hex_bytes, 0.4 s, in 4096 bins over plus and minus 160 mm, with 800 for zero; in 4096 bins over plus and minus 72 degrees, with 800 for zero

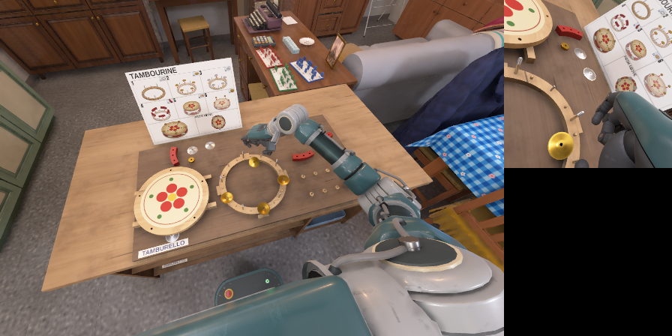R 18 578 447, 1 100 0, -88 0 48, 31, tips 16 15 107, 16 79 109, 6 44 74, -10 40 66, -22 39 60. Base. Camera 680, 0 84 54, 100 0 0

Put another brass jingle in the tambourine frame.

88884296B78B65B695AC4800800800800800800800800800800800800800800800800800800
